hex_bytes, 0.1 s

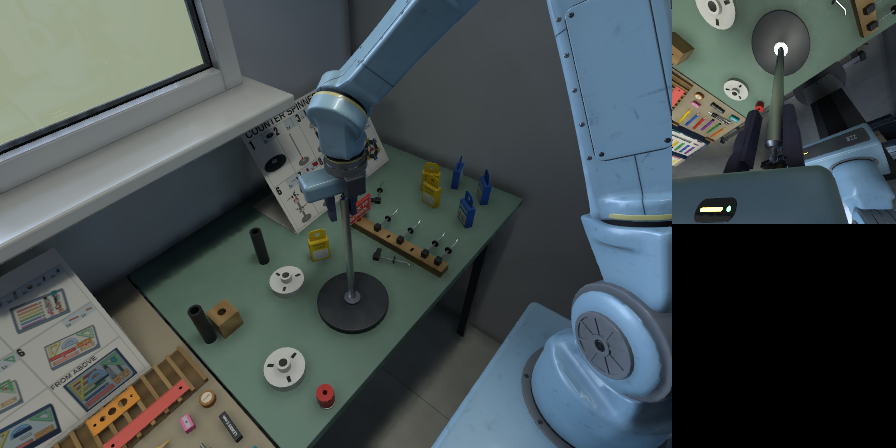R -13 456 520, 0 100 0, 93 0 37, 26. Base. Camera 738, -6 69 72, 100 8 0

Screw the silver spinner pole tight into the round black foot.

8018027FA80080280EFFF800800800
